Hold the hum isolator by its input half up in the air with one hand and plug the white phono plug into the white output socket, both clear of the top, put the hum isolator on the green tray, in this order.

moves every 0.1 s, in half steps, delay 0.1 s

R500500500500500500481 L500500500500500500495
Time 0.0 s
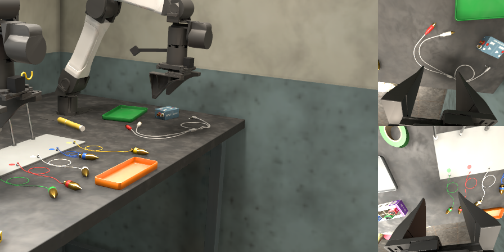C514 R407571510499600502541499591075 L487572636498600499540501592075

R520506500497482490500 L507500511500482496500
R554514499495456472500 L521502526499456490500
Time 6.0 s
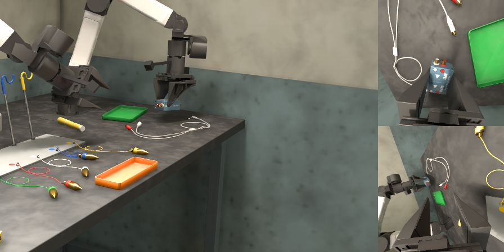C514 R453568595555553564469585457056 L488584659499599486425508565044

L463488315451538511500
L451486318453538513500
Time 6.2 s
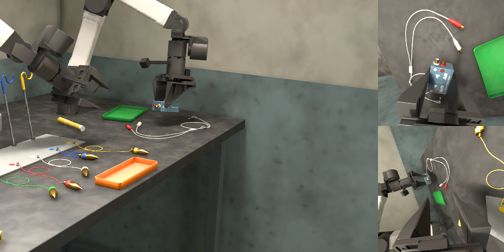C514 R453568595555553564469585457056 L487583646496597477432514572044

L438480323453536515500
L428474328456536519500
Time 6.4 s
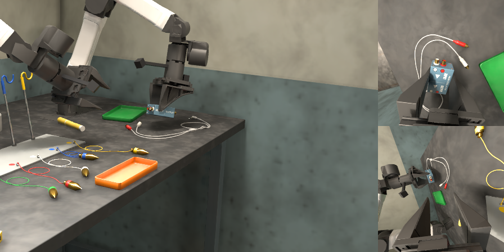C514 R453568595555553564469585457056 L483583634490595469439519577044

L419470339462532520500
L417466354468528519500
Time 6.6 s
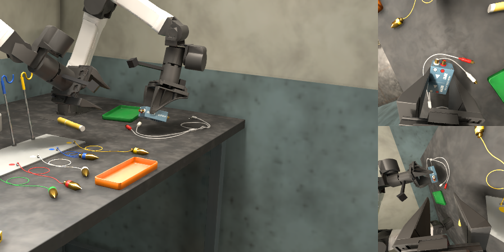C514 R453568595555553564469585457056 L477583622483591463447524582044

L425456379475520513500
L438446406481512506500
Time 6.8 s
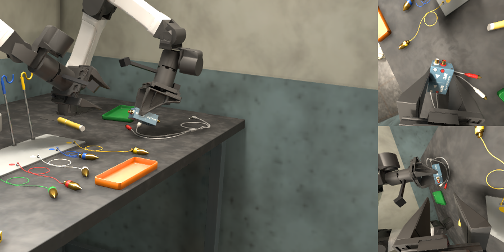C514 R453568595555553564469585457056 L471582612475588459454527585044

L461448436486506499500
L479454456489504495500
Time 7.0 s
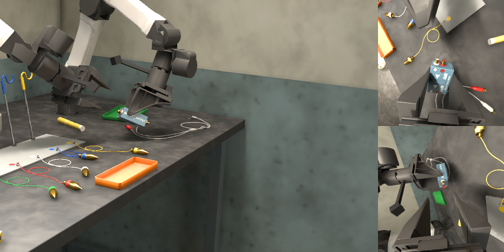C514 R453568595555553564469585457056 L465580604470585457458528586044

L493456471
hold
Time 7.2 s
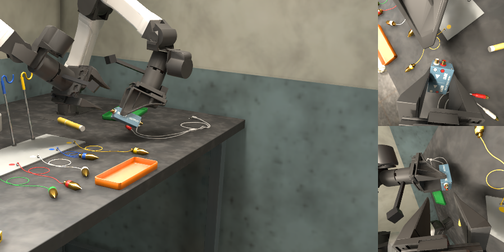C514 R453568595555553564469585457056 L462579602468585458460528587044

hold
hold
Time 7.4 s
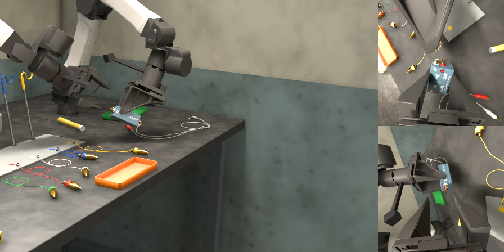C514 R453568595555553564469585457056 L461578601469585457460529587044

L492456481490484501500
L481442476489470507500
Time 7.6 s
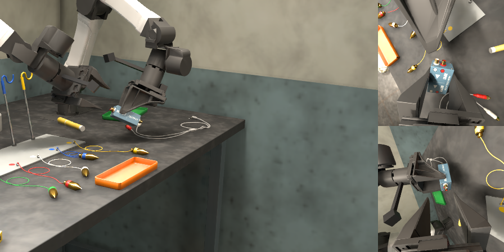C514 R453568595555553564469585457056 L461578601469585457460529587044

L467426467489466509500
L452418461489468511500
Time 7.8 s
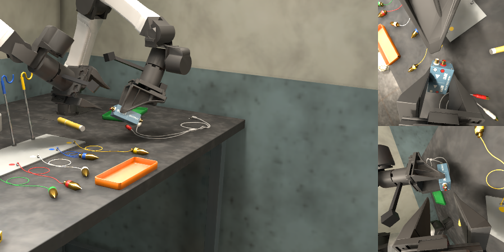C514 R453568595555553564469585457056 L462577600471585456457529585044

L453420453486480505500
L461430452486492501500
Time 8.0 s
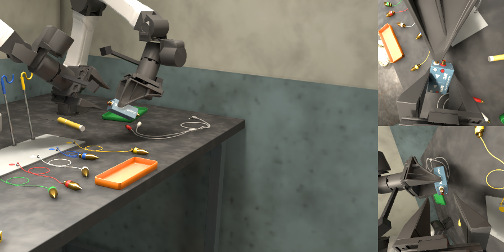C514 R453568595555553564469585457056 L459572599473584453450529581044

L472448465490498497500
L482466480496502496500
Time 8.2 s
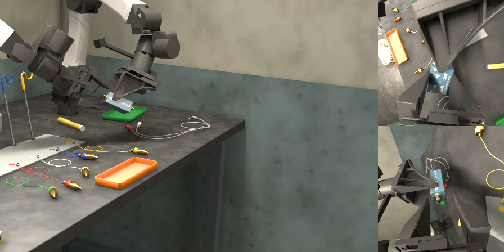C514 R453568595555553564469585457056 L456568596474583451448531580044

L491474489
hold
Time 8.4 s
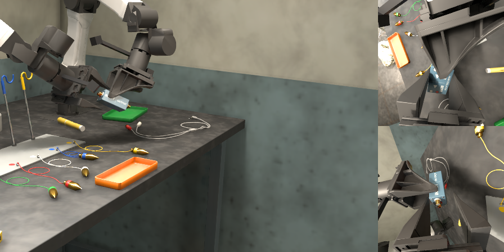C514 R453568595555553564469585457056 L454567594474583451448531580044

hold
hold
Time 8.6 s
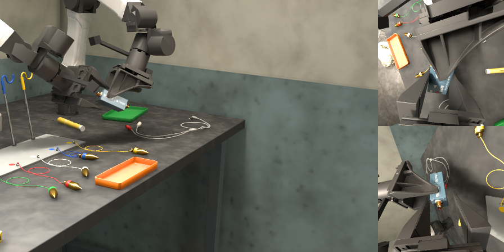C514 R453568595555553564469585457056 L453567594473583451449530580044

L496498502498504498500
L491516511502508502500
L487518513500510502500
L485518512498510504500
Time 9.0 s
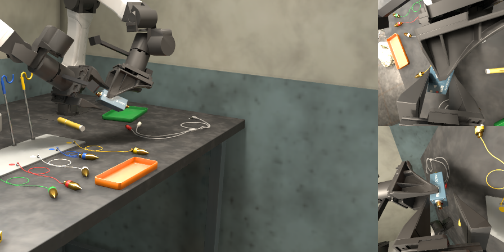C514 R453568595555553564469585457056 L453567594473583451449531580044

L485516510499508506500
hold
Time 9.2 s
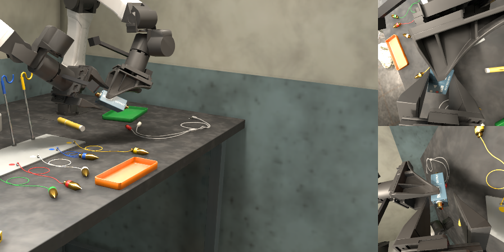C514 R453568595555553564469585457056 L453568595473583452451531581044

hold
hold
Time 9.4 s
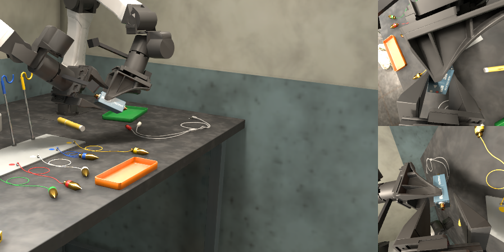C514 R453568595555553564469585457056 L452569596472583453452530582044

R494490503502498496460
R494490503502498496460
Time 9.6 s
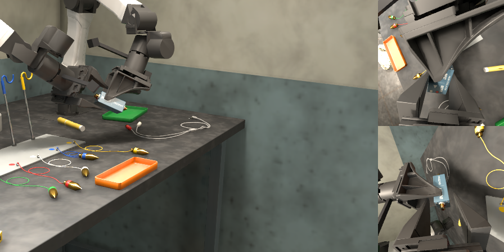C514 R453568595555553564469585457056 L452569596472583453452531582044

R496490502502498496460
R496486504501496494470
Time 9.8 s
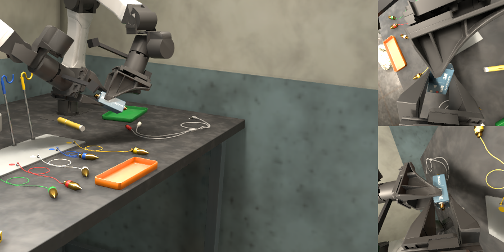C514 R453568594555553564468585457030 L452569596472583452452531582044

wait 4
L494504499499502506523
hold
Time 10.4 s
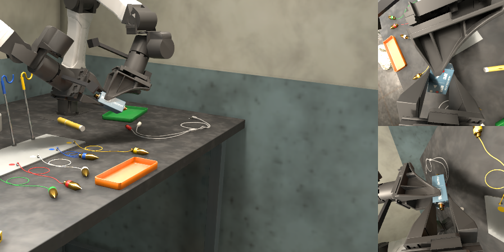C514 R453568594555553564468585457030 L452569596472583452452531582044

hold
hold
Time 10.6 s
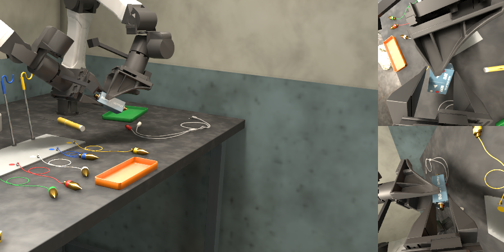C514 R452568594555553564468585457030 L452569596471583452452531582067

L492504503
L487504507501506508500
L498500520500512504500
L518492536500520496500
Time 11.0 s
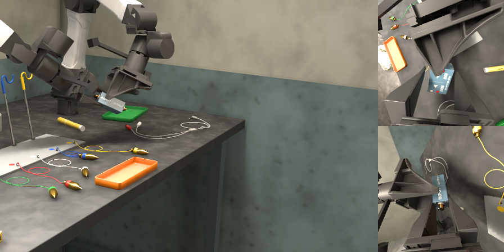C514 R452568594555553564468584457030 L452568596471583452452531582067

L540498556500536482500
L554512575502554464500
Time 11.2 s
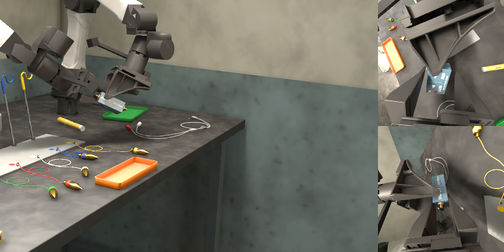C514 R452568594555553564468584457030 L451569597469583454455530584067

L546528594505572449500
L523542610510586443500
